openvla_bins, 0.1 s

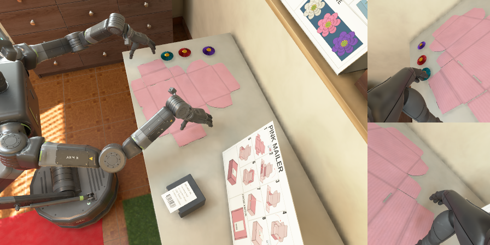R 50 8 1199, -9 56 83, 92 -27 28, 96, tips 15 -15 122, 21 108 123, 4 109 124, -13 110 120, -28 107 100. L -211 -350 1357, -7 55 83, -91 31 -28, 96, tips 15 15 122, 21 -107 123, 4 -108 124, -13 -110 120, -28 -106 101. Base. Camera 1878, 1 -53 -85

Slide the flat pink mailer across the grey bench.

128 128 128 128 128 128 255 128 128 128 128 128 128 128 128 128 128 128 128 128 128 128 145 133 132 128 126 128 255 128 128 128 128 128 128 128 128 128 128 128 128 128 128 128 128 128 128
